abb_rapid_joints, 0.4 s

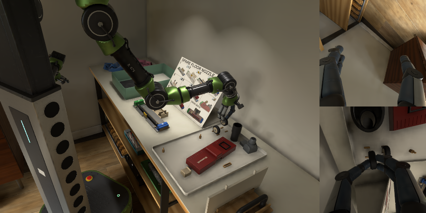R joints 46 26 77 11 -69 161, 501 -640 868, -8 4 -100, -88 47 9, 9, tips 0 -12 144, 12 14 146, -12 14 146. L joints 34 -23 128 -28 -110 -35, 282 427 853, 33 35 -88, -94 6 -33, 126, tips 0 75 145, 12 -74 147, -12 -74 147. Torso joints 638. Base. Camera -496 -797 1529, 74 41 -53, 50 -86 2
T_ROB_R: MoveAbsJ [46.4,26.0,76.9,10.9,-69.2,161.1], vmax, fine, tool0;
T_ROB_R: g_MoveTo 9.3;
T_ROB_R: Set_thumb [0.0,-12.5,143.7];
T_ROB_R: Set_index [11.5,13.9,146.3];
T_ROB_R: Set_middle [-11.5,14.0,146.1];
T_ROB_L: MoveAbsJ [33.8,-22.9,127.9,-28.2,-110.2,-35.3], vmax, fine, tool0;
T_ROB_L: g_MoveTo 126.1;
T_ROB_L: Set_thumb [0.0,75.2,145.4];
T_ROB_L: Set_index [11.5,-74.1,146.5];
T_ROB_L: Set_middle [-11.5,-74.1,146.5];
Set_torso [638.4];
Set_base [0.0,0.0,0.0];

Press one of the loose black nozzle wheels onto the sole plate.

T_ROB_R: MoveAbsJ [48.9,14.8,104.3,23.5,-92.0,142.9], vmax, fine, tool0;
T_ROB_R: g_MoveTo 0.0;
T_ROB_R: Set_thumb [0.0,14.6,127.5];
T_ROB_R: Set_index [11.5,-10.8,134.6];
T_ROB_R: Set_middle [-11.5,-10.5,134.3];
Set_base [0.1,0.0,0.0];
